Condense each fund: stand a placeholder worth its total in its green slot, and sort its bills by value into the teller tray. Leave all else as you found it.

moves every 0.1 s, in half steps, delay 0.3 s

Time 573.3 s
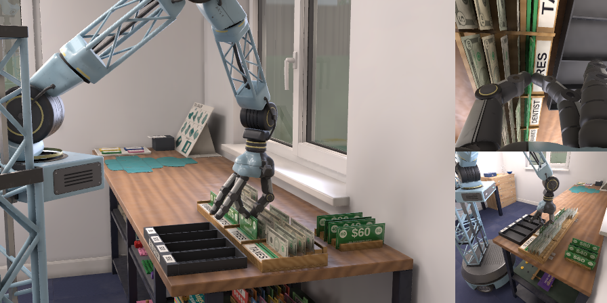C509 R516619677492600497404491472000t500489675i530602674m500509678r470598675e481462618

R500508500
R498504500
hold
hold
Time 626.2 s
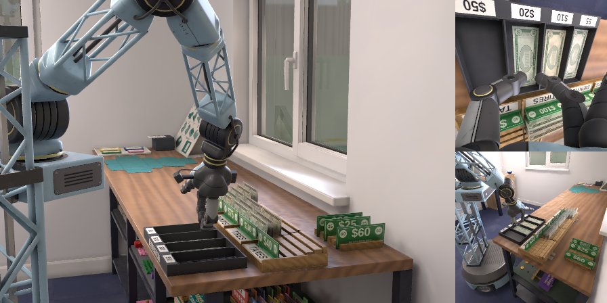C509 R484615648485594532477465591013t500481676i530625657m500517678r470625657e470472547

R554484546486550499500e510460600
R552488546486550499500e518480588
R553496548487550501500
R556500555487550503500
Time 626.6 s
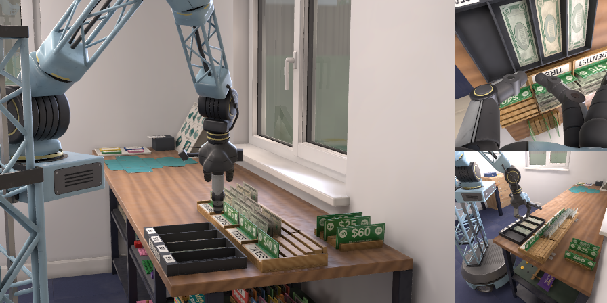C509 R494605653500598521505479598013t500481676i530625657m500517678r470625657e463454563

R558498555487556505500
R563498558487560505500e532512589
R572498564486566507500
R583500571487574512500
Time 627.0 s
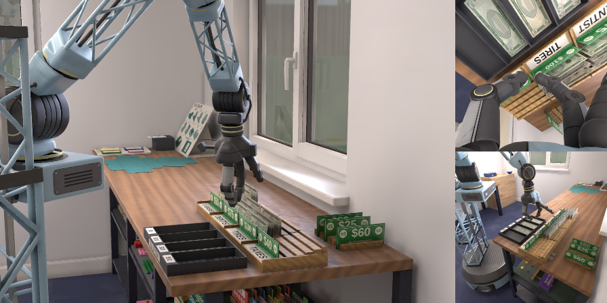C509 R506604663504599511542489590013t500481676i530625657m500517678r470625657e468451582

R586506575489576514500e556556585
R581518570491572514500e558568576
R561536552494554511500e551566558
R533556527497528505500
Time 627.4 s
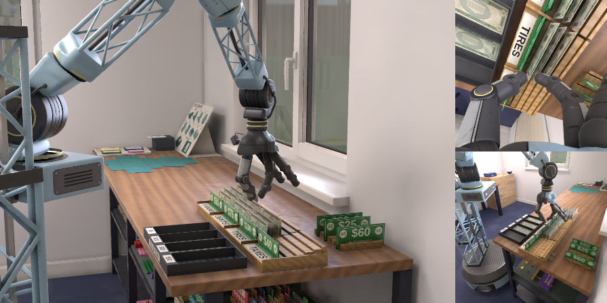C509 R525604679497600499586503551013t500481676i530625657m500517678r470625657e481460605

R514558509
R514544503
R516530503
R510528502
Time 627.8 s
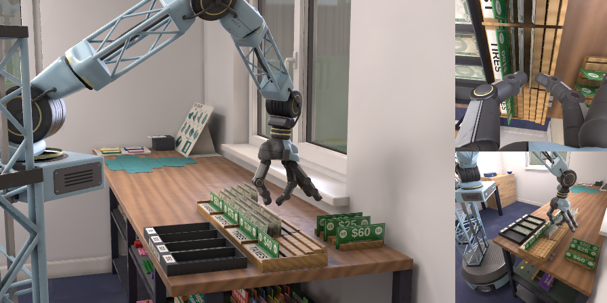C509 R534614686490599497596510527013t500481676i530625657m500517678r470625657e490473614

R504522501
hold
hold
hold
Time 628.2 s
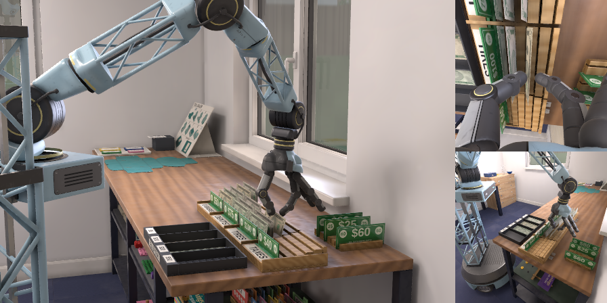C509 R537620687491600497596509528013t500481676i530625657m500517678r470625657e492476616

hold
Rt500506499m500497500
hold
Rt500506499m500496500
Rt500505499m500496499
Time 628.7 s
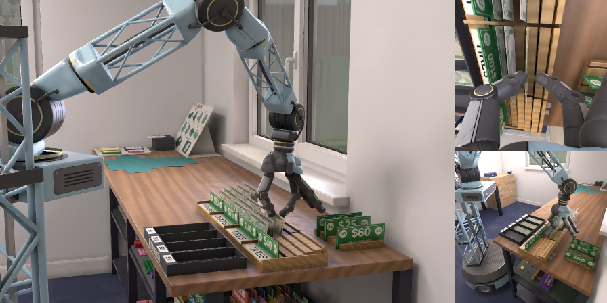C509 R537620687491600497596509528013t500481676i530625657m500517678r470625657e492477616

Rm500496499
Rm500496499
Rm500496499
hold
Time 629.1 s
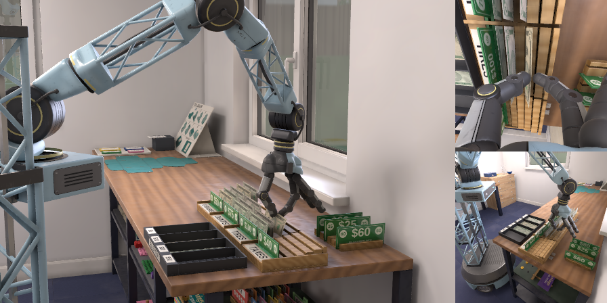C509 R537620687492600497596509528000t500488675i530625657m500512677r470625657e492477616

Rt500501500
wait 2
R500476500
R500450500500500498500e483470486
R500424502502500492500e467450481
R502414502504500489500
R502422502504500491500
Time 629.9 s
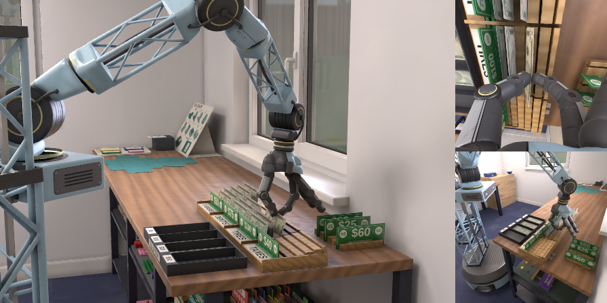C509 R537619687491600497596509528000t500488675i530625657m500511677r470625657e492476616

R500442500502500492500
R502470500
hold
hold
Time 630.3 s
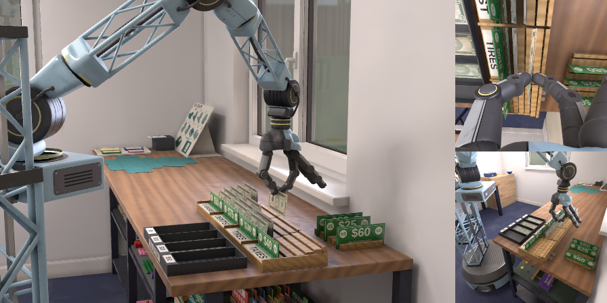C509 R537602687498600500596502528000t500488675i530625657m500511677r470625657e484464613

hold
hold
hold
hold
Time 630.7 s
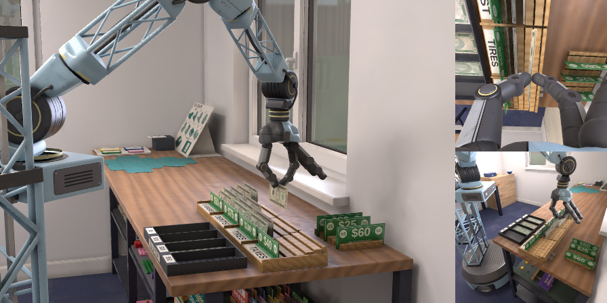C509 R537598687500600500596500528000t500488675i530625657m500511677r470625657e481461612

hold
hold
hold
R480500496502488498500
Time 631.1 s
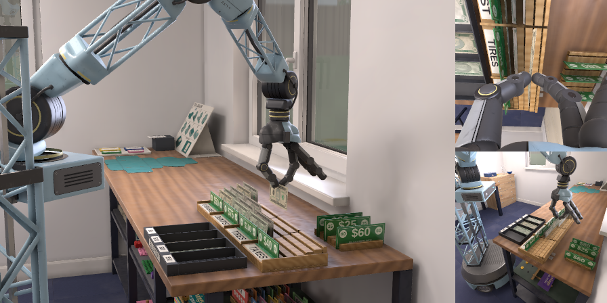C509 R537598687500600500596500528000t500488675i530625657m500511677r470625657e481461612

R459500491505472497500
R440498485507456495500e480474461
R426500482508446493500e478474450
R419500479509442494500
R417500478509440496500
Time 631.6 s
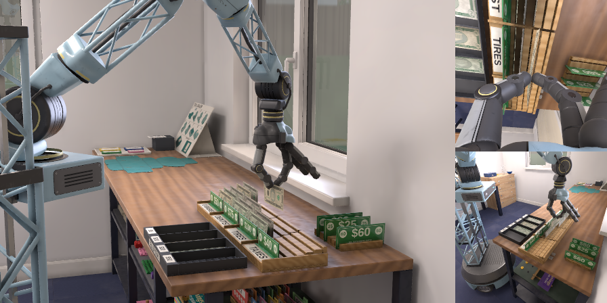C509 R531599686501600502591498541000t500488675i530625657m500511677r470625657e480459610

R419500479511440498500
R419502479510440500500e492498433
R419502477510440502500e497508426
R419500477510440502500e500516424
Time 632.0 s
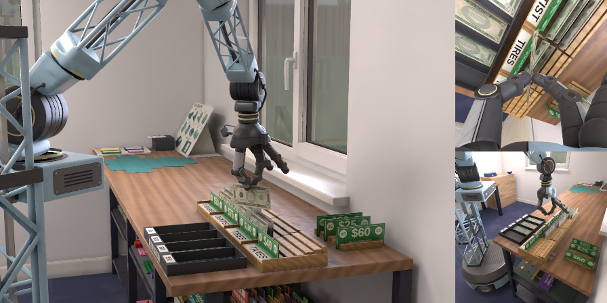C509 R512599682503599511560490579000t500488675i530625657m500511677r470625657e473453597

R419502479512440502500e504524423
R419502479511440504500e510532424
R421506479509440506500e517542428
R424512482509444506500e525552438
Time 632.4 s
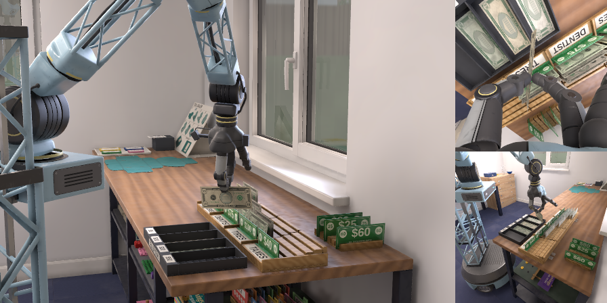C509 R494599677496598518520483597000t500488675i530625657m500511677r470625657e472455582

R435536490507452506500e541560462
R447562499507462506500e553566493
R467580511505478505500e555562520
R485582515503494505500e549552537
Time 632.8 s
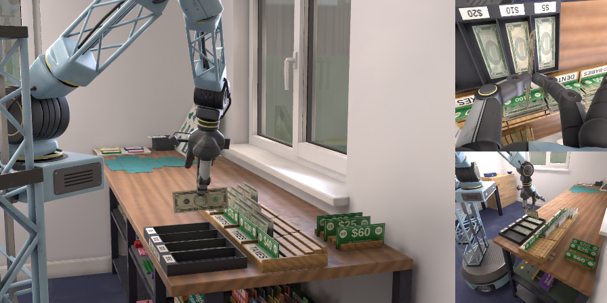C509 R477603674485597520480477595000t500488675i530625657m500511677r470625657e476464570

R492572519505500503500e542548531
R494558517510500502500e532546513
R499542504514500503500
R504532491514502503500
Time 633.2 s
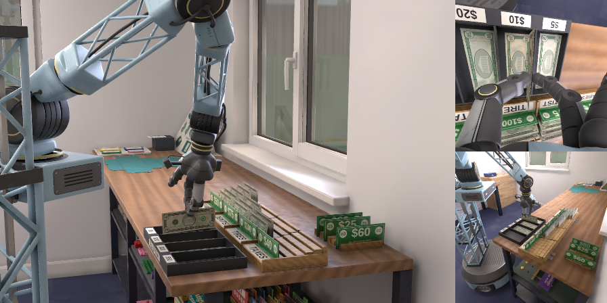C509 R473618676480596522472473592000t500488675i530625657m500511677r470625657e485473574

R509524475514502503500
R511516470513500505500
R507508479510500502500
R504502493
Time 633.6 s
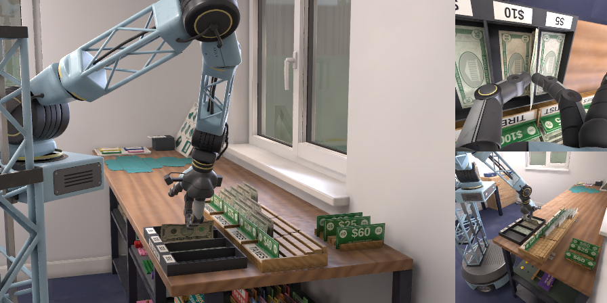C509 R473627677478593530473464589000t500488675i530625657m500511677r470625657e490483572

R500500502500500500500
hold
hold
hold
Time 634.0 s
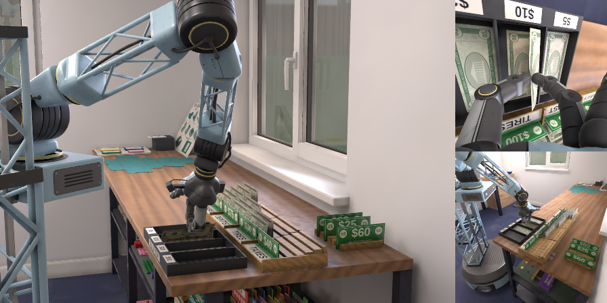C509 R474628673477591535473459587000t500488675i530625657m500511677r470625657e490489562

Rt500496501m500503501
R500496498t500491501m500507501
R502472488498500498500t500490501m500508501
R507442479495504495500t500495500m500505500e463454470
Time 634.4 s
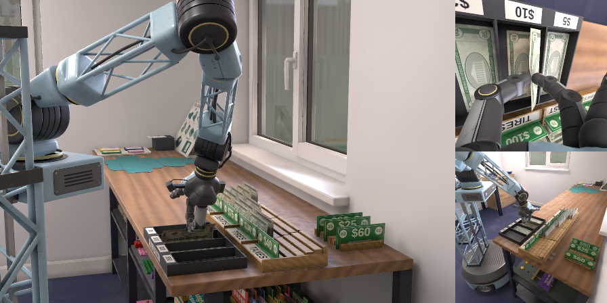C509 R474628673477591535473459587000t500488675i530625657m500511677r470625657e490489562

R516412473489514485500m500501500e444430466
R530398474482526480500t500501500e433414478
R549420492477544483500e447404530
R565454514475560491500e470408586
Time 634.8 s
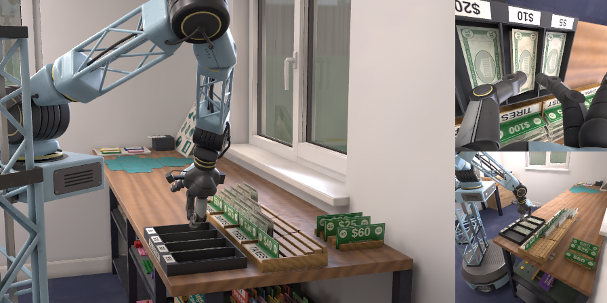C509 R475620670480592533475462589014t500480676i530625657m500517678r470625657e486484559

R579480531476570497500e492430615
R585492534477574501500e509460614
R588498537478578506500e522488607
R592502540478582510500e533508597
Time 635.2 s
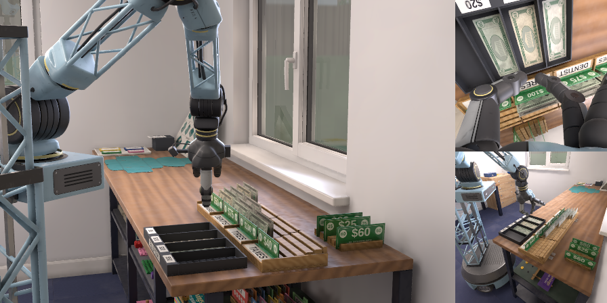C509 R487606669500598520505480598013t500481676i530625657m500517678r470625657e475465564

R594502540479582512500e539524586
R596502537483582515500e544538575
R593508534486580517500e546550563
R587520533488574518500e548560555
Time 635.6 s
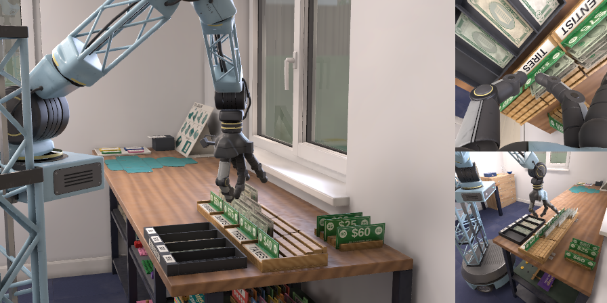C509 R506605676501600503560497580013t500481676i530625657m500517678r470625657e479462586

R566538526491556512500e542560544
R534558513497528505500e533550527
R513560505500508500500e523538515
R514544503e516530510
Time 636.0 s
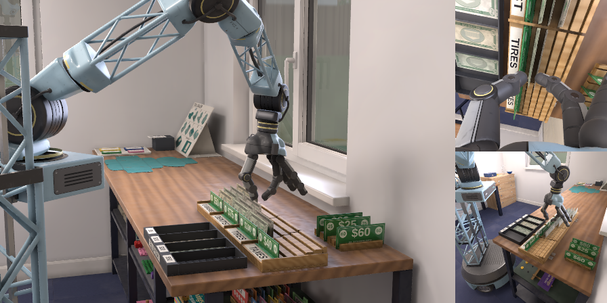C509 R525607683488599496593513534013t500481676i530625657m500517678r470625657e490472599

R515532505
R511526504
R504520501
R500510498
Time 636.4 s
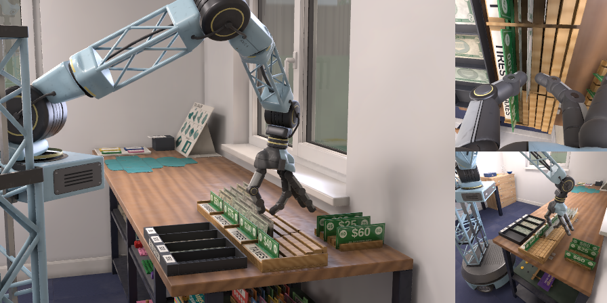C509 R530619685486599496595515527013t500481676i530625657m500517678r470625657e496483605

hold
hold
R500500500
Rt500506500m500496500
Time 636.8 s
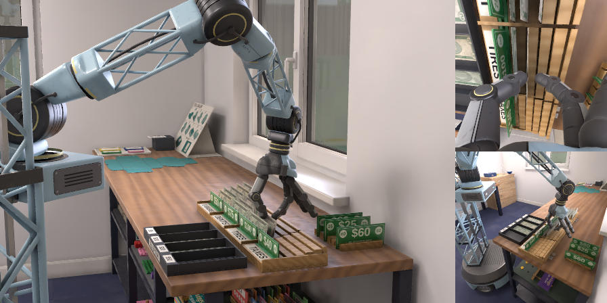C509 R531622685486599496595514528013t500481676i530625657m500517678r470625657e497485605

hold
Rt500506499m500496499
Rt500505499m500495499
Rm500495499
hold
